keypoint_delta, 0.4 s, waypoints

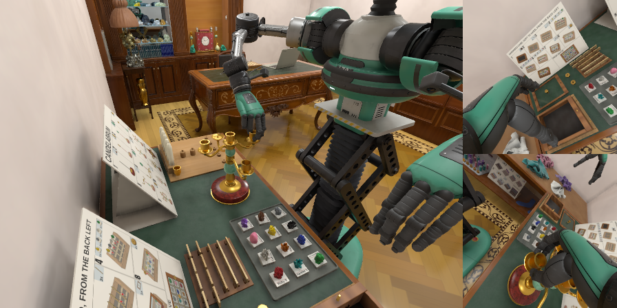R 74 356 693, 0 100 2, 45 1 -89, 28, tips 15 25 125, 23 69 126, 6 69 126, -10 40 66, -22 39 59. L 263 264 243, 1 100 -1, 91 0 41, 96, tips 15 12 123, 21 -106 124, 4 -106 125, -13 -107 122, -28 -104 102. Base. Camera 579, 0 53 85, 100 0 0

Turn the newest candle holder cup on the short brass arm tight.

R500500500478500463521499533t500500500i500500500m500500500r500500500l500500500 L500499499499501502499500501 B500500500
